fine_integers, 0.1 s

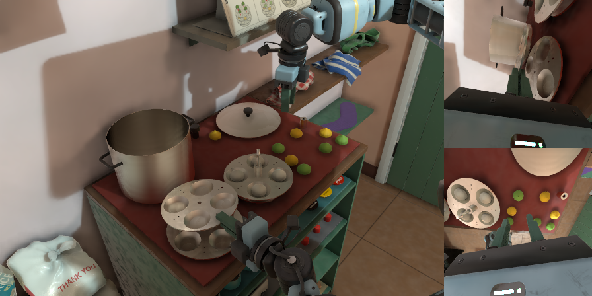R 432 -383 180, 1 0 -100, -13 -99 -1, 35. L 504 -24 80, 85 -51 -12, -10 6 -99, 3. Base. Camera 304 495 699, 28 -75 -60, -95 -32 -4
43162,-38265,18008,-31298,2106,-81,3548,50412,-2358,7960,-9635,17112,-15139,271,0,0,0

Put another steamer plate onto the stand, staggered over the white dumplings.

43160,-38265,18000,-31297,2109,-80,3548,49548,-4627,11574,-8438,17957,-16375,0,-1,0,0
